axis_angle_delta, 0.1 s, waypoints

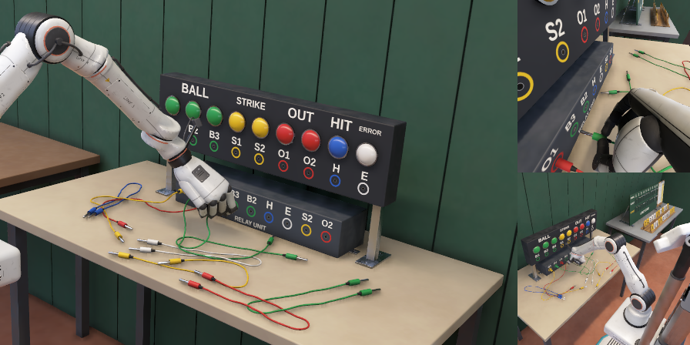R 786 -151 51, 50 19 -84, 2 -98 -21, 0, tips 25 53 154, 26 80 156, 9 64 89, -15 62 79, -31 60 72. Base. Camera -639 -1308 755, 77 56 -30, 60 -80 7

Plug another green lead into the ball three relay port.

position: 0.4 -0.1 -0.7; rotation: -0.14 0.09 -0.99 1.0; thumb: 0.2 1.6 -0.8; index: 0.3 -1.4 -0.8; middle: 0.0 0.0 0.0; ring: 0.0 0.0 0.0; little: 0.0 0.0 0.0
base: 0.0 0.0 0.0
